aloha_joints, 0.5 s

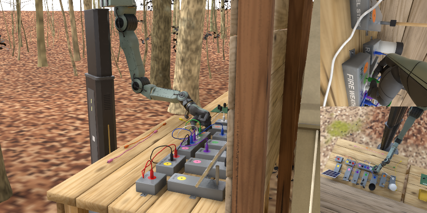R joints 66 10 78 -45 -33 -17, 228 -626 71, -57 -62 -53, 73 -68 1, 1, tips 22 41 129, 25 67 132, 8 54 76, -14 52 67. Torso joints 739. Base. Camera -799 -2104 625, 46 86 -23, 88 -47 -2
[1.147, 0.172, 1.360, -0.793, -0.581, -0.298, 0.00, 0.022, 0.041, 0.129, 0.025, 0.067, 0.132, 0.008, 0.054, 0.076, -0.014, 0.052, 0.067, 0.739, 0.000, 0.000, 0.000]

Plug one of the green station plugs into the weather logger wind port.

[1.223, 0.146, 1.396, -0.523, -0.477, -0.324, 0.01, 0.026, 0.068, 0.113, 0.031, 0.041, 0.112, 0.008, 0.054, 0.076, -0.014, 0.051, 0.068, 0.738, 0.000, 0.000, 0.000]
